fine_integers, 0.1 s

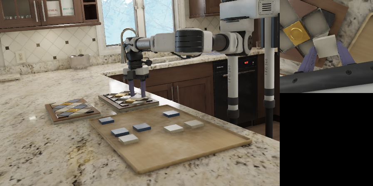R 604 -246 62, 0 0 -100, -46 89 0, 49. Base. Camera 1201 925 348, -45 -87 -21, -88 48 -9
60359,-24566,6244,-7362,30527,10,4905,0,0,0

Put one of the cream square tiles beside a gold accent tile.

57483,-27369,5544,-9604,29898,12,4310,-1,-2,0
